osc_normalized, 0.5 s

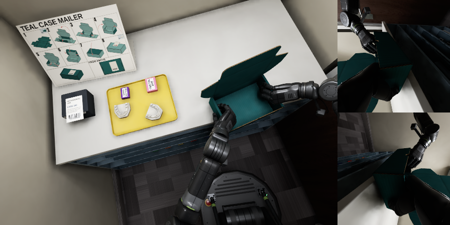R 542 -90 905, 68 25 -68, -34 94 0, 5, tips 15 32 124, 20 52 125, 4 52 125, -12 51 122, -27 51 109. L 479 125 900, 73 23 -65, -30 96 1, 5, tips 15 -36 124, 21 -56 125, 4 -57 124, -13 -58 122, -27 -57 109. Base. Camera 235 285 1704, 33 5 -94, -14 -99 -10

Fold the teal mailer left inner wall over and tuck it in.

[0.228, 0.399, 0.025, 0.011, -0.002, -0.165, 1.00, 0.000, 0.008, -0.004, 0.000, 0.000, 0.000, 0.000, 0.000, 0.000, 0.000, 0.000, 0.000, -0.010, 0.007, 0.003, 0.364, 0.401, 0.009, -0.004, 0.011, -0.164, 1.00, 0.000, 0.000, 0.000, 0.000, 0.000, 0.000, 0.000, 0.000, 0.000, 0.006, 0.011, -0.006, 0.000, 0.000, 0.000, 0.000, 0.000, 0.000]
